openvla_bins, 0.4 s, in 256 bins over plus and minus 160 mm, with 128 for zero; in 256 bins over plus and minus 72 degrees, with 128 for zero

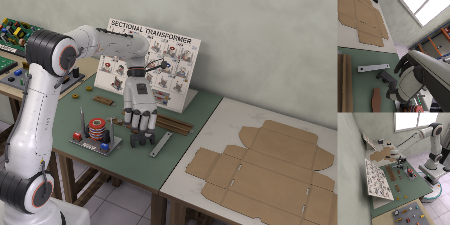R -97 67 1335, -18 83 52, 34 55 -76, 18, tips 24 39 154, 24 94 156, 9 62 106, -14 57 94, -30 55 85. Base. Camera 899, 5 -81 -58

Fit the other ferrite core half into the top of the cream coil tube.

128 132 131 127 129 129 34 128 128 128 128 128 128 128 128 128 128 128 128 128 128 128 128 128 128
